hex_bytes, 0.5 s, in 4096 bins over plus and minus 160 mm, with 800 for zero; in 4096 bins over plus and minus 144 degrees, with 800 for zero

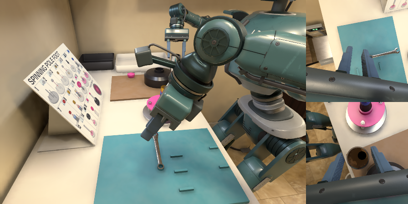R 111 268 875, -2 87 -50, -100 0 3, 58. L -5 242 294, -48 87 14, 30 1 95, 21. Base. Camera 477, 0 52 86, 100 0 0

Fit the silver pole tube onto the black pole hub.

78B8048D080080080078D800800800800800800CEE800800800
